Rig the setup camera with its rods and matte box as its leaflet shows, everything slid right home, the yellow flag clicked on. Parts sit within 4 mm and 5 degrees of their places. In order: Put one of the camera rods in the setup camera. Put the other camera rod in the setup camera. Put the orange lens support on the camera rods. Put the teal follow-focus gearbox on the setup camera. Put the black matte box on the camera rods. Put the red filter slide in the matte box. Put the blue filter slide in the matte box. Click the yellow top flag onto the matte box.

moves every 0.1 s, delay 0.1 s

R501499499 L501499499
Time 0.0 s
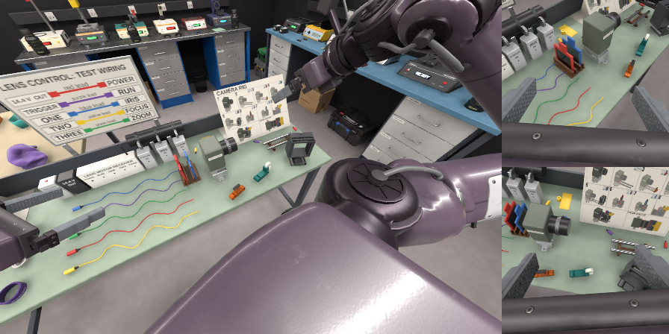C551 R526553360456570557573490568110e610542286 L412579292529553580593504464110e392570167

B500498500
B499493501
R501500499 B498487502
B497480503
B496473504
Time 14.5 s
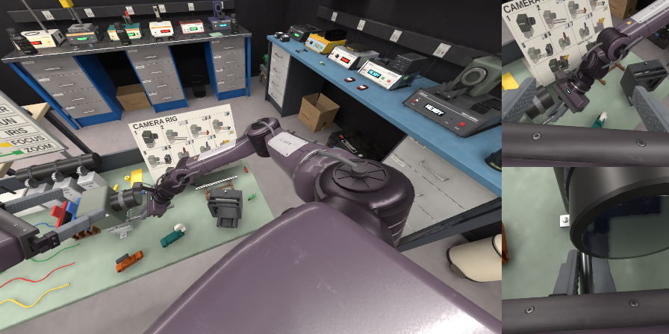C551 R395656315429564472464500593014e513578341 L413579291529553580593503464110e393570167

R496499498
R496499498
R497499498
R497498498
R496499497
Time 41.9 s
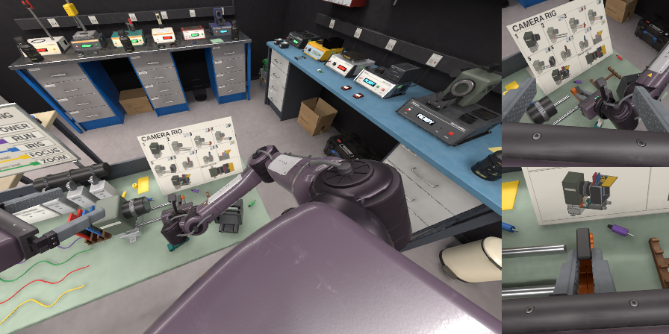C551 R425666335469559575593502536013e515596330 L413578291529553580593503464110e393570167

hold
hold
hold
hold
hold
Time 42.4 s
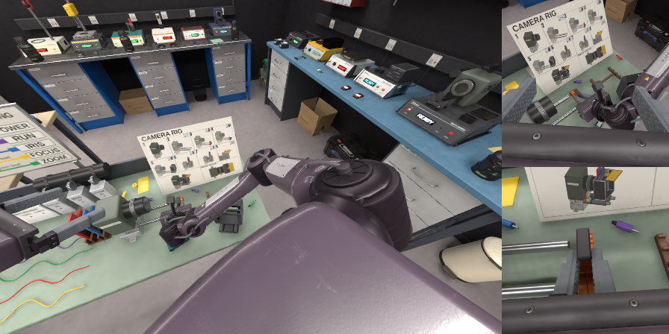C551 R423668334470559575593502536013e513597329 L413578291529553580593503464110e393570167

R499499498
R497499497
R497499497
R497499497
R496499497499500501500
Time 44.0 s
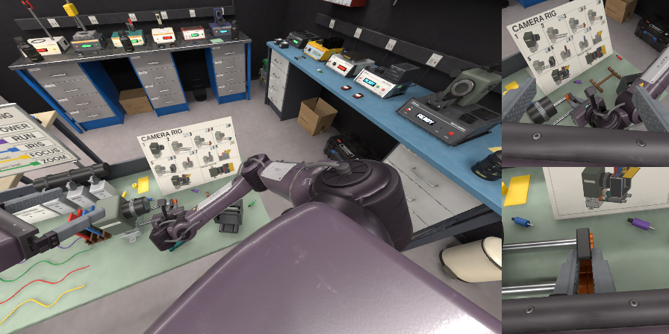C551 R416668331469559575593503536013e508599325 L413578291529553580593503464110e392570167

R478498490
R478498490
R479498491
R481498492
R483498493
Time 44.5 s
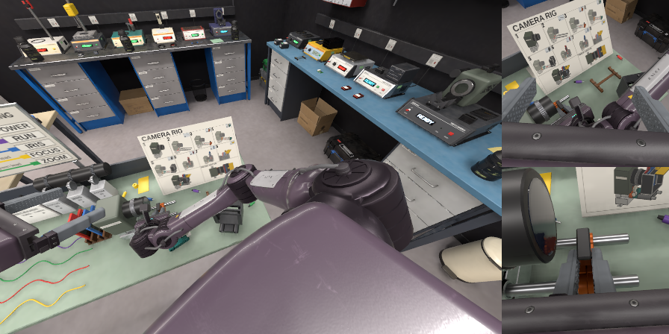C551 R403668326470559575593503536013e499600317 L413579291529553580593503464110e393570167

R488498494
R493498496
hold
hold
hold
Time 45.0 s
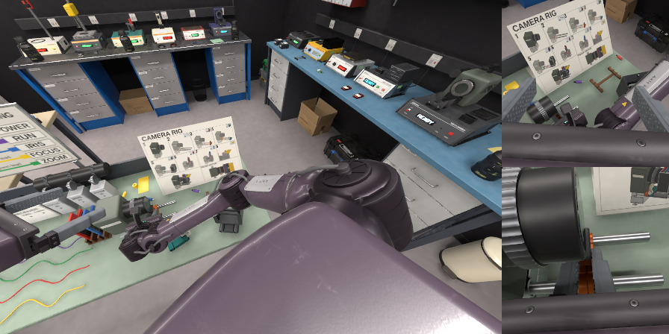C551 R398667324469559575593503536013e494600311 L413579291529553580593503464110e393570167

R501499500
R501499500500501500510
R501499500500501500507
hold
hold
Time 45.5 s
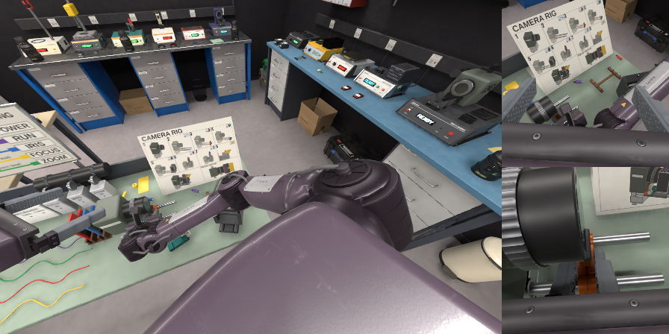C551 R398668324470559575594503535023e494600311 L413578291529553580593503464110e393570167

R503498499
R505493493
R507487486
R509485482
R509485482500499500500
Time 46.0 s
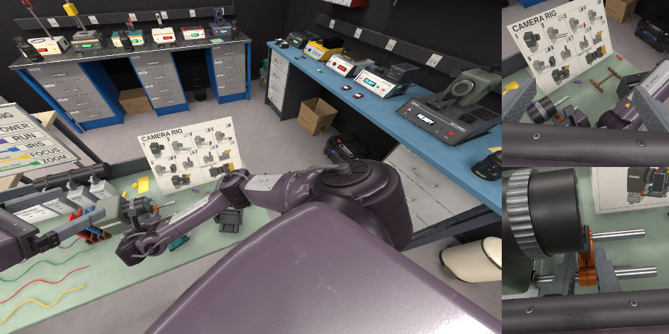C551 R400664320470559575594503535020e494600312 L413579291529553580593503464110e393570167

R508489486500497500500
R507493492499495500500
R508496496499492499500
R509497497498488499500
R511498497497485498500
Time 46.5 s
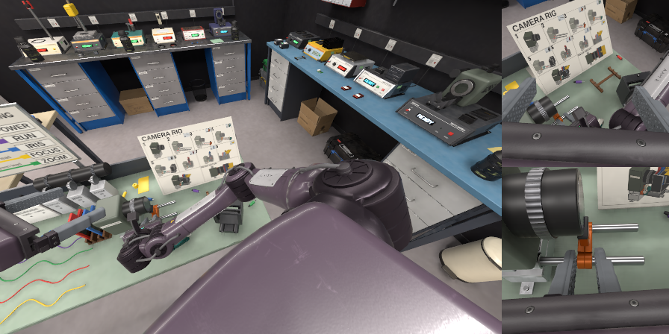C551 R404660314463561570589502545020e498599317 L413579292529553580593503464110e393570167

R513498497497483498500
R513499497497482498500e528499519
R512499497497481497500e530500516
R513499497497481497500
R513500498498482497500
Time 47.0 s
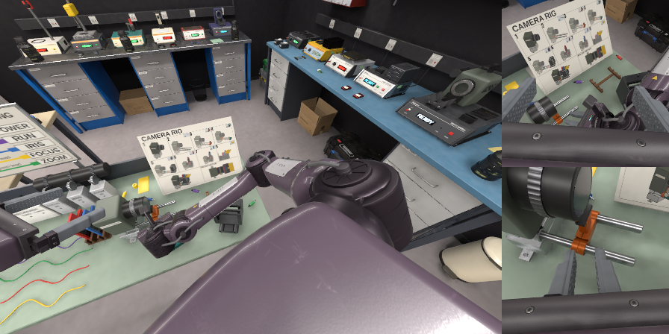C551 R409659313445566551570502572020e512597328 L413578291529553580593503464110e393570167

R513501498498482497500
R514500497498481497500
R515499497498481496500
R515498498498482496500
R515498498498482497500
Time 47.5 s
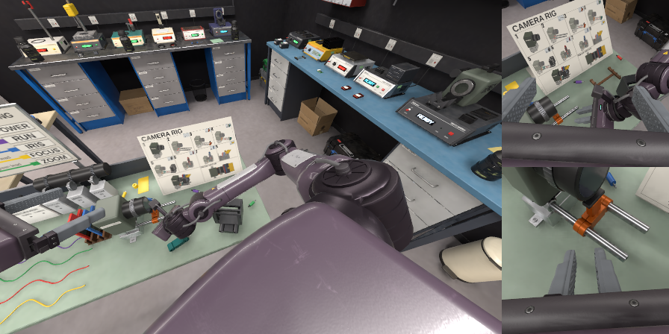C551 R416659311436572528541501591020e527593336 L413579291529553580593503464110e393570167

R514497498499481497500
R515497497500481496500
R515497497500482496500
R515498497499482497500
R515497498500481497500
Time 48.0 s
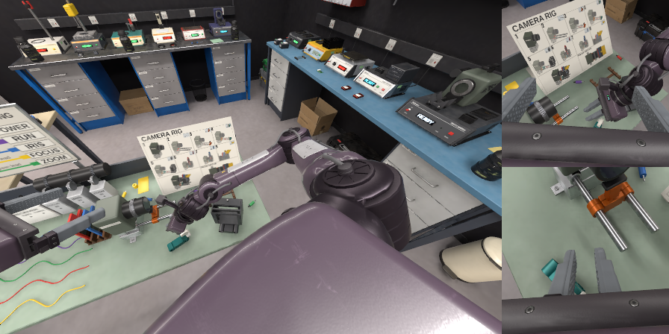C551 R424658310436576504507500600020e536586341 L413579291529553580593503464110e392570167

R515498498500481497500
R515498498500481497500
R516498498501481496500
R515498497501482497500
R516499497501482497500
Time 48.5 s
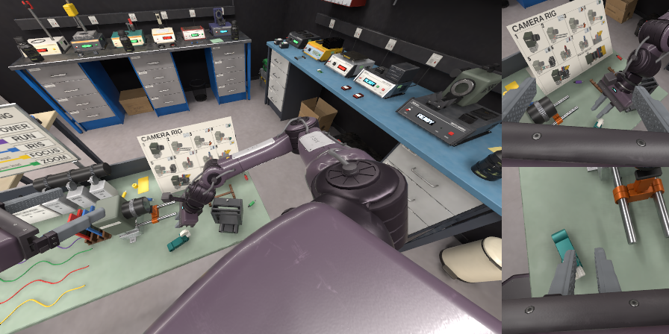C551 R432657309443580482471500596020e540579344 L413579291529553580593503464110e392570167

R516499498502482497500
R513499498502484497500
R511501498501486498500
R508503498501490499500
R505505498501494499500
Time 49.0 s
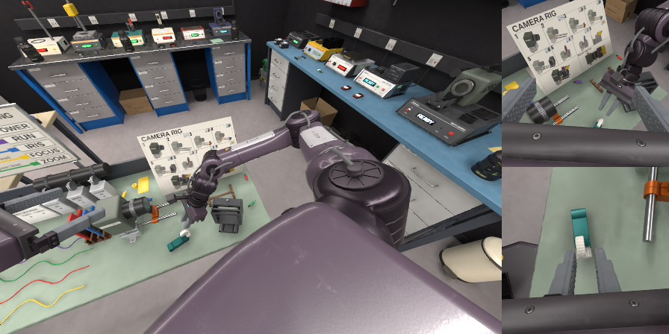C551 R439658308454583469444500583020e540575346 L413579291529553580593503464110e392570167

hold
R501500499500499500500
hold
hold
R500504499500500500521
R499508498
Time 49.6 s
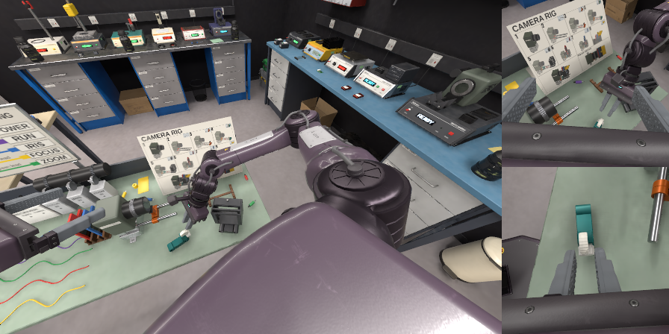C551 R439659308456584468441500581020e539575346 L413579291529553580593503464110e392570167

R499509498
R500509498
R500509498
R499509498
R498511498500499499500
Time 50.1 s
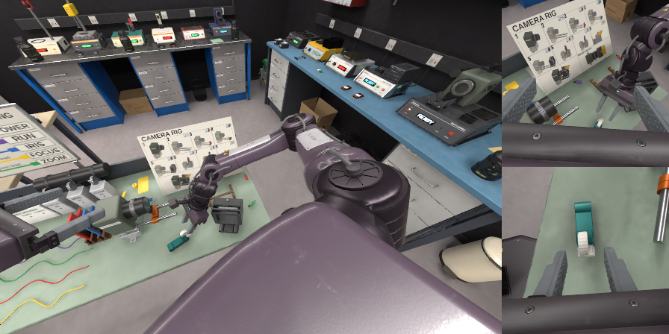C551 R439664307456584468441500581041e537578345 L413579291529553580593503464110e393570167

R498515497
R497518496500500500500
R496519496
R496518497
R498516497
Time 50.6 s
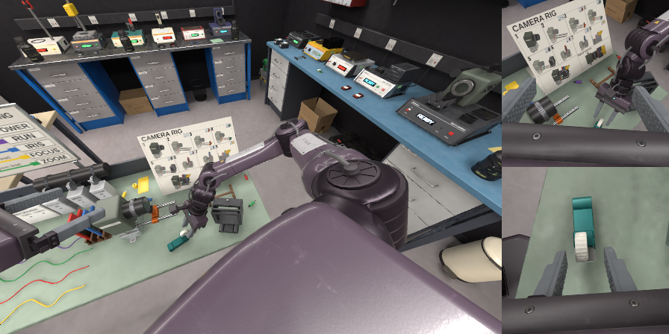C551 R436673305457584467440500580041e533582343 L413579291529553580593503464110e393570167

R499509498
R500502499
hold
hold
R501499500500500500460
R501499500500500500460
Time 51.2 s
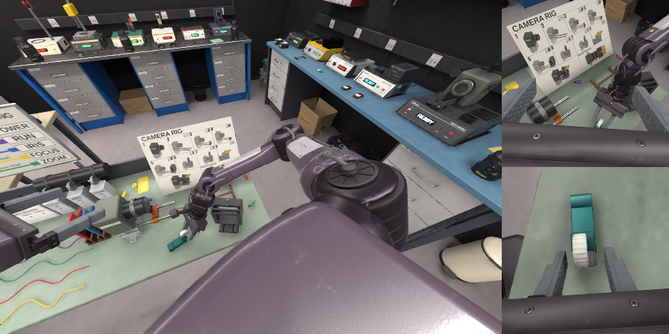C551 R435677305457584467440500580041e531584342 L413579291529553580593503464110e393570167

R501499500500500500460
hold
R501500499500500500474
hold
R501495500
R501487500
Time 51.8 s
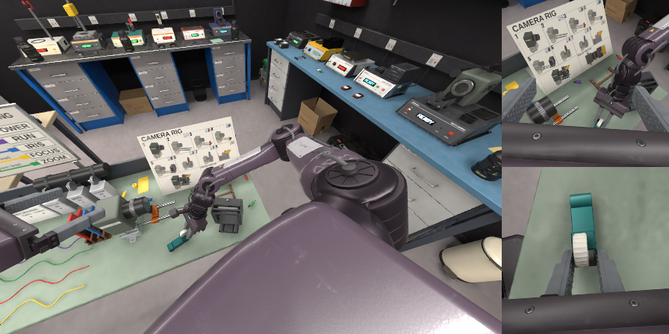C551 R435677305457584467440500580025e531584342 L413579291529553580593503464110e392570167

R500481500500501501500
R501482500500502501500
R501485501500505500500
R499489503500509500500
R498490505500512500500
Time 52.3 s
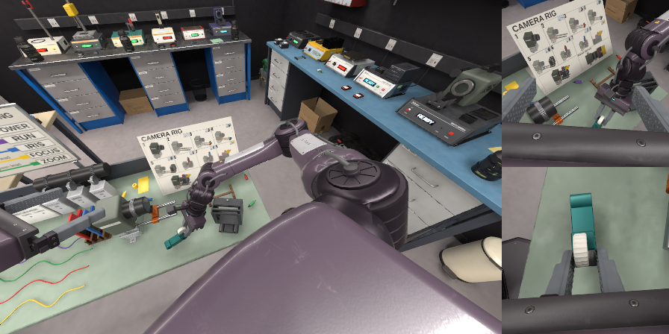C551 R435670305456584469443500582025e533581344 L413579291529553580593503464110e393570167

R498490505499515500500
R498489506499518501500
R498490507500519501500
R498490507500518500500
R498490507500518500500
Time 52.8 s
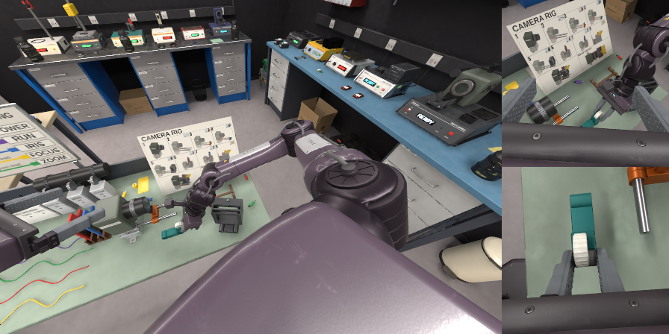C551 R434665308448584483470501596025e538582343 L413579291529553580593503464110e393570167

R499490507500519500500
R499490507500519500500
R499490507500518501500
R500490507500518501500
R500489507500519500500
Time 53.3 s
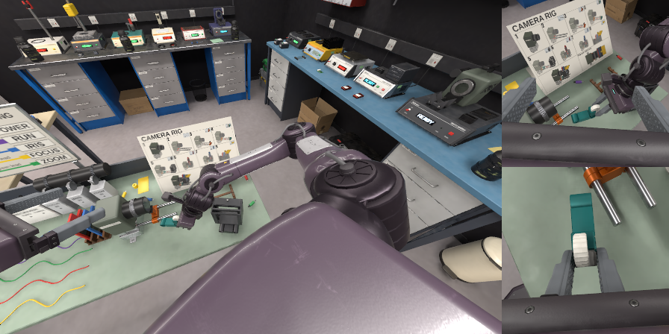C551 R433660313446584502505501600025e539583343 L413579291529553580593503464110e393570167

R501489507500519500500
R501490507500518500500
R503493507499518500500
R503497508499519501500
R503501509500519500500
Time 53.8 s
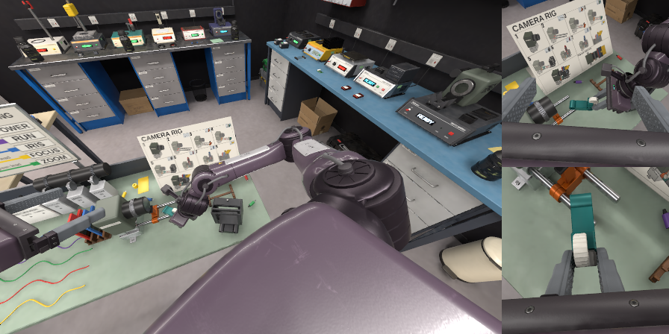C551 R433655317450584520540502592025e535586341 L413579291529553580593503464110e393570167

R502504508500518500500
R502505508500518500500
R502506509500519500500
R501506508501519500500
R501507507501519500500
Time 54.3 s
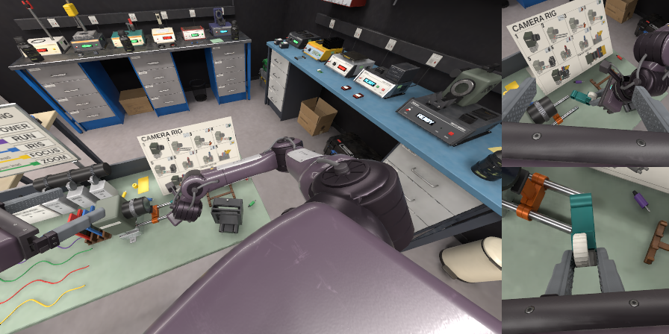C551 R433657322460584536570502572025e530593337 L413579291529553580593503464110e393570167

R500508507500518501500
R498510506500517501500
R497510505500516500500
R495511502500513500500
R493511500501509500500
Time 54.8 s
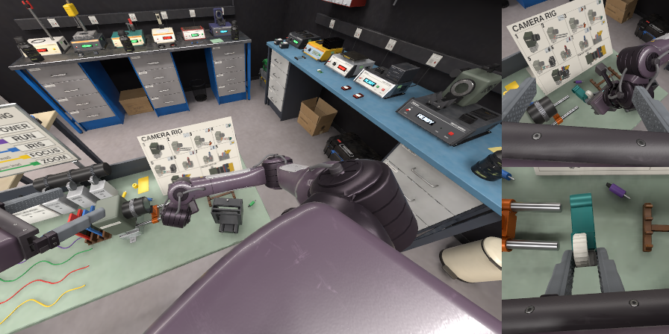C551 R432663326474584547590502544025e522603327 L413579291529553580593503464110e393570167

R492510498501505501500
R491510497500502501500
R494507497
R498502498
hold
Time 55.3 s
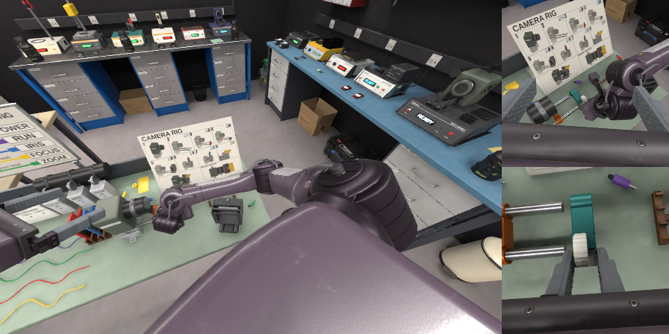C551 R427669325479584550593502536025e516603324 L413579291529553580593503464110e393570167

hold
hold
R500498499
R498498498
R497498497
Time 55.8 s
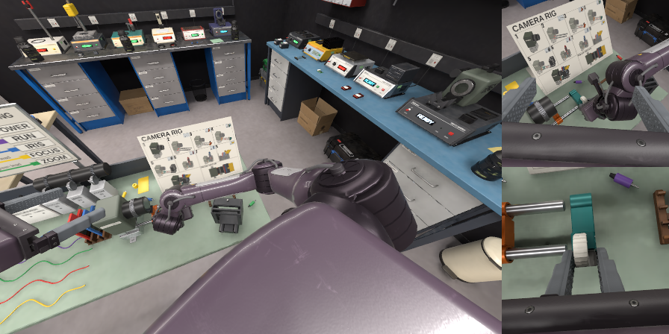C551 R427669325479584550593503536025e515603324 L413579291529553580593503464110e393570167

R496498497
R496498498
R496498498
R496498497500500501500
R496499498
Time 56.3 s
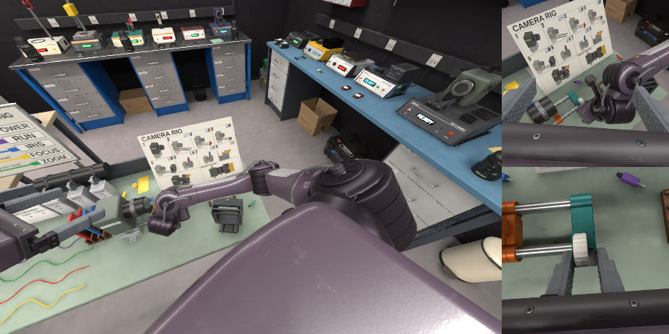C551 R424669323479584550593502536025e513603323 L413579291529553580593503464110e393570167

R497499498
hold
hold
R500498499
R493498497
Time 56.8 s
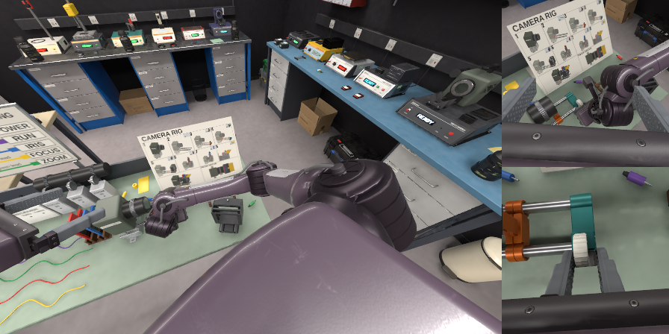C551 R423669323478584550593503536025e512603323 L413579291529553580593503464110e393570167

R485498494
R479497491
R476497490
R478497491
R481497492
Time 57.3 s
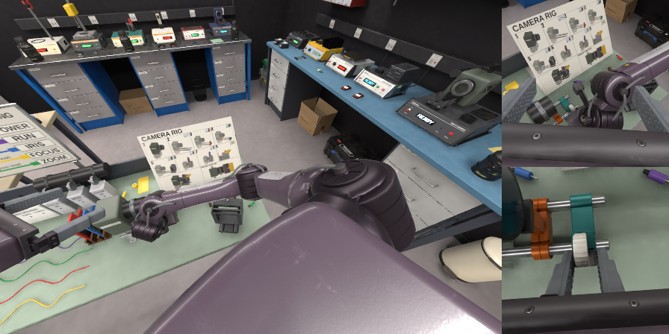C551 R413668319478584550593503536025e503601318 L413579291529553580593503464110e393570167

R485497493
R489497495
R490497495500501501500
R490497495
R490498495
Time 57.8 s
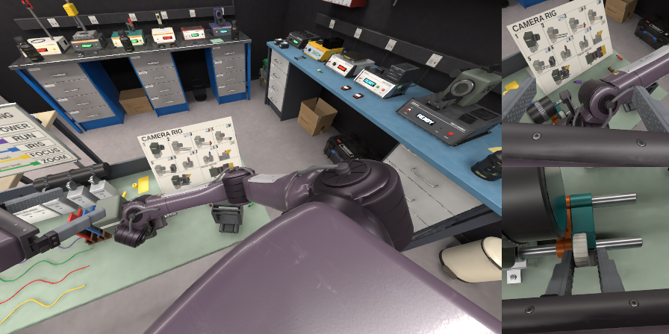C551 R405668316479584549594503535025e495599313 L413579291529553580593503464110e393570167

R490498495
R489497495
R490497495
R491497495
R491498496
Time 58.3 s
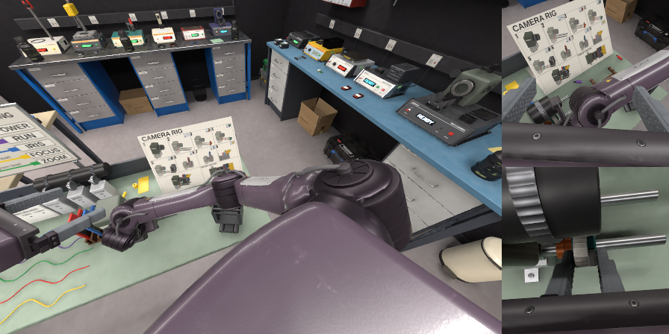C551 R398668313479584549594503535025e489596309 L413579291529553580593503464110e393570167

R493498496
R495497497
hold
hold
hold
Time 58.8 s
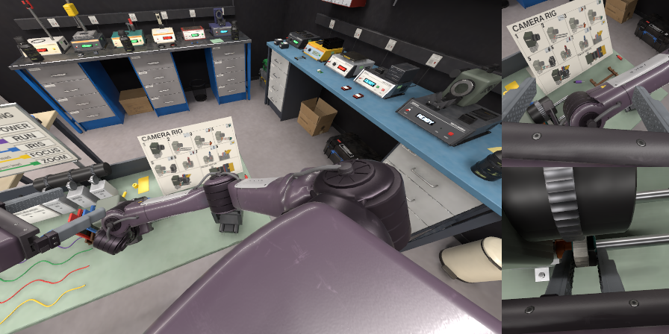C551 R394668312479584550594502535025e485594306 L413579291529553580593503464110e393570167

hold
R500498499500499501510
hold
hold
hold
hold
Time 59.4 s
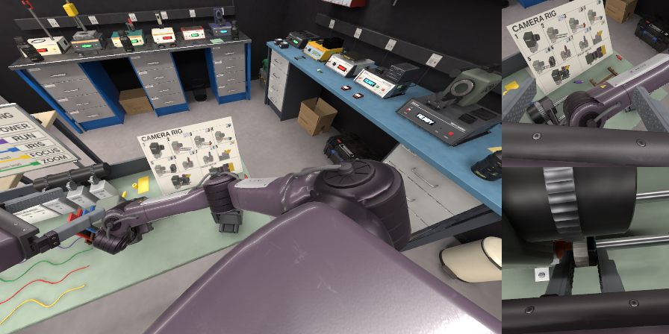C551 R394668312479584549594503535028e485594306 L413579291529553580593503464110e393570167

hold
R504496498 L497497500
R506488493 L488494500
R507483490 L476490500
R507482490 L466486499
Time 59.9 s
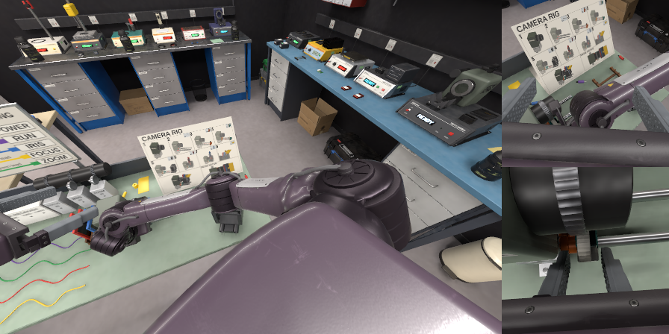C551 R395664310478584549593503536035e486595307 L409577291529553580593503464110e393570167

R509483493501499500500 L460484498
R514483496501497500500 L460485499
R521480500501493500500 L466487500
R530477503501490500500 L475489500
R536474505501488500500 L486492500
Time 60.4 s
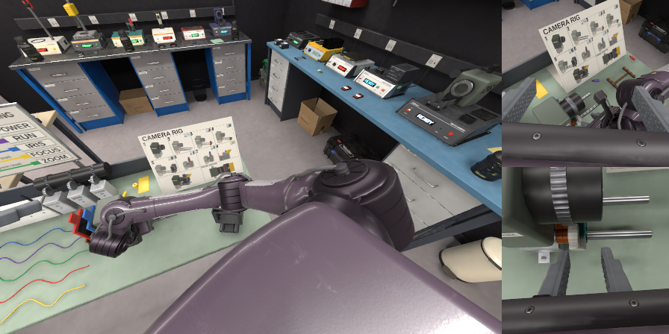C551 R403654307474583549590503543035e493600309 L388570291529552580593503464110e391566172

R540471506501486501500e542529497
R542471508502485501500e549532491
R544473511503485501500e551528487
R544475515503485501500e552521488 L501499499
R543478517503485501500e552515488
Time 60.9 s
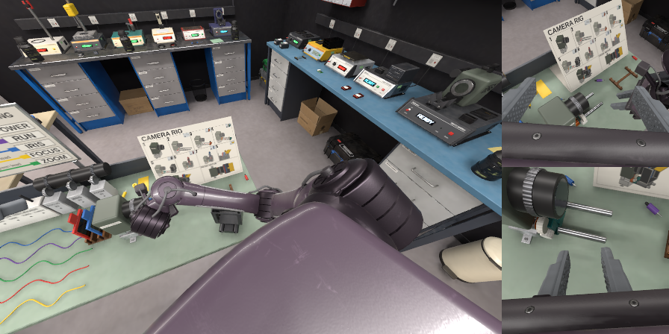C551 R424639312459581542575504566035e517616306 L385568291529553580593503464110e389565173

R543481520503486501500e552510488
R543485523503486502500e551506486
R543489525502486503500e551501488
R543493527503486503500e556491502
R544497526503487504500e566479514
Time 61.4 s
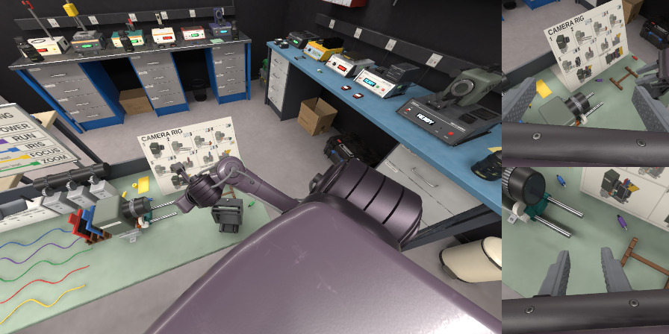C551 R446631324446578533555503584035e546621298 L384569291529553580593503464110e389565173

R545501524502487504500e571473505
R546504517502487505500e565474482
R547505509503487505500e558475466
R549506500503487505500e549474457
R549507492502488505500e540474451
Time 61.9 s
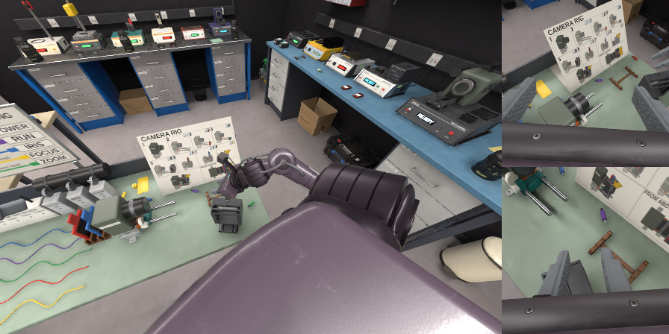C551 R471633333433571521532502595035e581608293 L384568291529553580593503464110e389565173

R548508486502488504500e530476450
R546508482502489504500
R541507481501490504500e512481456
R534507481500491503500e499494461
R524507484500494502500e490503471
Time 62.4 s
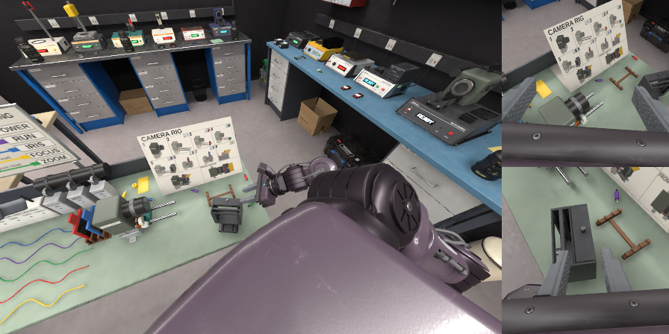C551 R495636325425565508511500599035e597594266 L384568291529553580593503464110e388565174

R512508489500496501500e490507483
R504507493e493506494
R501503497499499500500e497503499
Re499501502
hold
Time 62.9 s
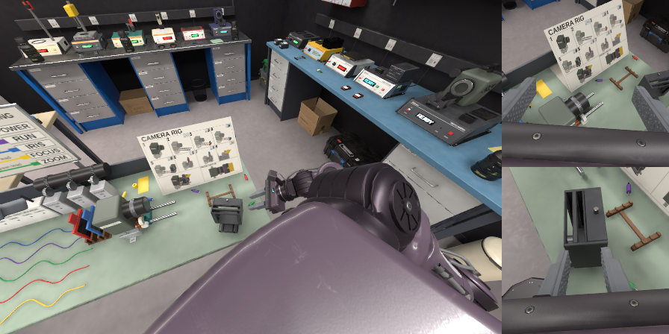C551 R500639321423564504505500600035e593596257 L384569291529553580593503464110e389565174

hold
hold
hold
R500500499 L502499499
hold
hold
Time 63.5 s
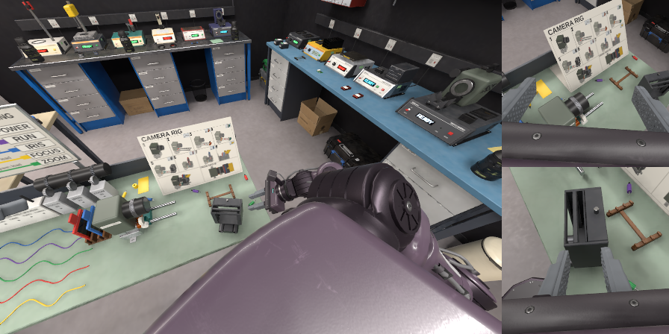C551 R500640321423564504505501600035e593596257 L384569291529553580593503464110e389565173

L501499498
hold
R501500499500500500540
R499502500500500500540
R497504500500500500540
R496504500501500500540
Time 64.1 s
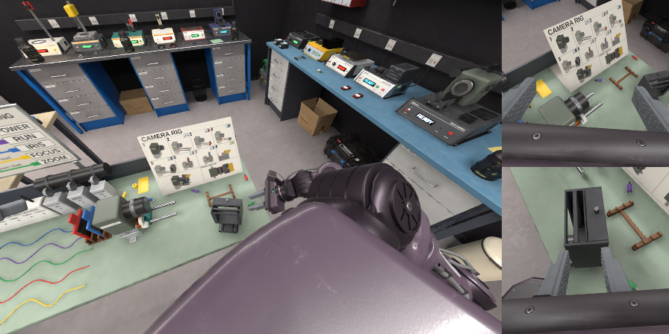C551 R499640321423564504505501600035e593596257 L384569291529553580593503464110e389565173

R495504500501500500540
R495504500500500500539
R496504500
R496505500
R496505500
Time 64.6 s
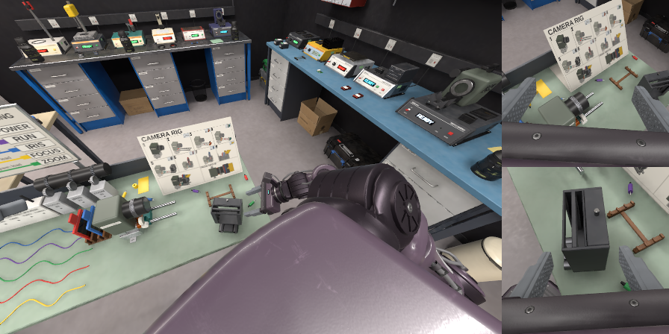C551 R496643322424564504505500600080e592598258 L384569291529553580593503464110e389565173

R495505500
R493506500
R490509500
R487512500
R486512501
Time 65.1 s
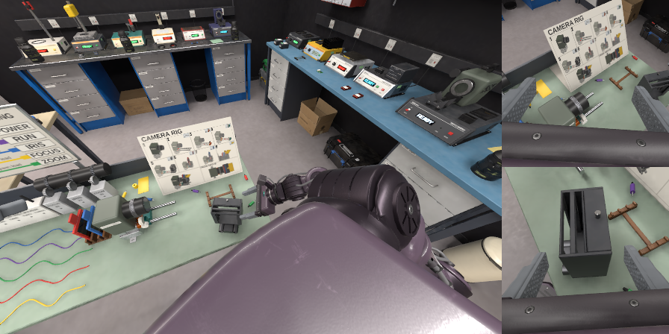C551 R492647322424564504505500600086e590601260 L384569291529553580593503464110e389565173

R488511501
R493506500
hold
hold
hold
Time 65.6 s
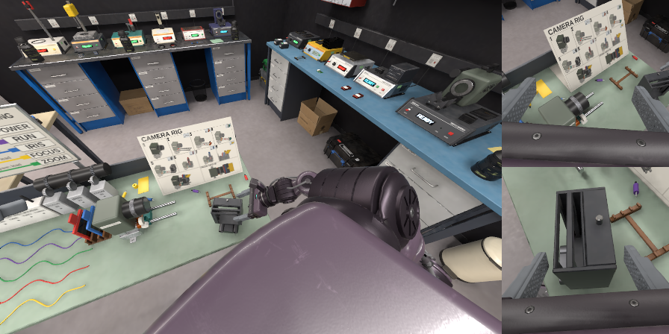C551 R487651322424564504505500600086e587604262 L384569291529553580593503464110e389565173

R501499499501500501460
R501499500501500500460
R501500500500500500460
hold
R501499499500500500460
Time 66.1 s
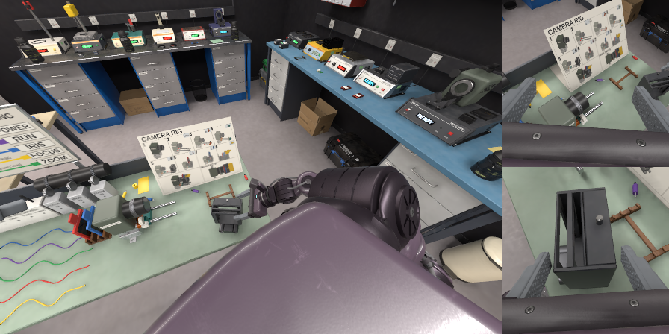C551 R487651322423564504505500600072e587604262 L384569291529553580593503464110e389565173

R501499499500500500490
R501499500500500500490
R501499500500500500490e510494510
Re521484519
Re525478525
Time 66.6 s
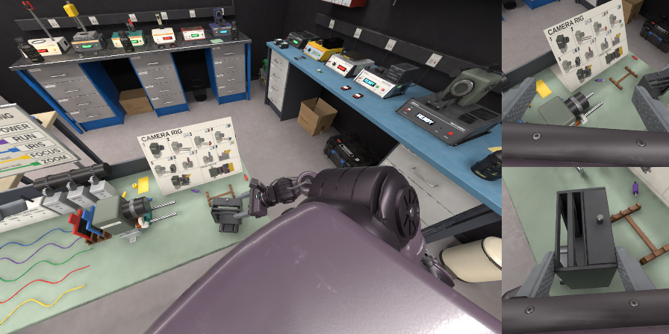C551 R487651322424564504505500600066e589603263 L384568291529553580593503464110e389565173

Re523476527 L502499500
Re520476529
Re518475530
Re515474531
Re512474533
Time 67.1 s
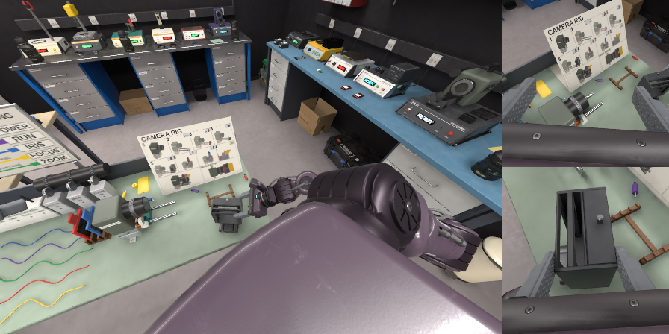C551 R487651322423564504506500600066e600590277 L384568291529553580593503464110e389565173

Re509474533
Re506474534
R501498499e503474533
R501491499e502476525
R500483499e502483512
